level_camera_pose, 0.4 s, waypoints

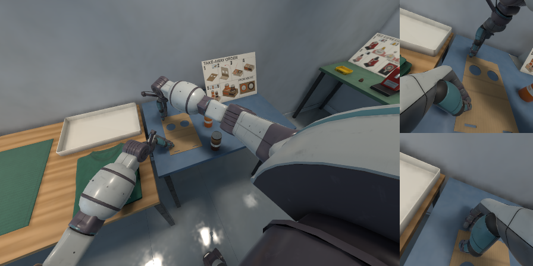R -244 690 731, -2 95 -31, -14 30 94, 34, tips 22 30 153, 31 86 155, 6 85 154. L -171 702 508, 70 67 26, 57 -30 -76, 0, tips 21 -46 154, 26 -59 153, 9 -55 79. Base. Head -38 50. Camera 719, 0 76 64, 100 0 0
R439673433498595469486530594034t500500500i500500500m500500500 L457676377570567526557470424000t500500500i500500500m500500500 B500500500 E500500

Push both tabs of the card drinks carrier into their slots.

R439673432498595469486531594034t500499500i499499500m500499500 L458679376569568524557469424000t502482494i501509496
